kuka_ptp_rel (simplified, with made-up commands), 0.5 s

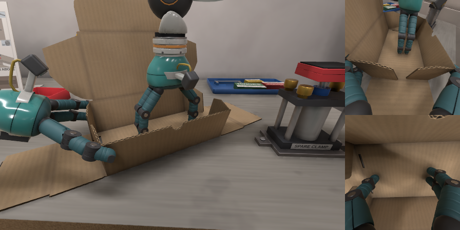R joints 100 56 -92 101 91 -69 -32, 483 -149 18, 1 1 -100, -13 99 1, 103, tips 0 -60 145, 12 59 146, -12 60 147. L joints 75 55 -76 99 134 -24 25, 473 -22 45, 6 -89 -45, -99 -10 8, 126, tips 0 98 128, 12 -100 131, -12 -86 139. Torso joints 448. Base. Head -22 27. Camera 189 -34 200, 83 -34 -45, -38 -92 0

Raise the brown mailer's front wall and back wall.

R: GRIP(88.2)
L: PTP_REL {A1 -0.10, A2 -0.43, A3 0.37, A4 -0.99, A5 0.98, A6 -1.53, A7 0.75}
L: GRIP(121.4)
L: SET_thumb({thumb_x 0.0, thumb_y -17.5, thumb_z 8.8})
L: SET_index({index_x 0.0, index_y 14.7, index_z 5.6})
L: SET_middle({middle_x 0.0, middle_y 20.5, middle_z 7.1})
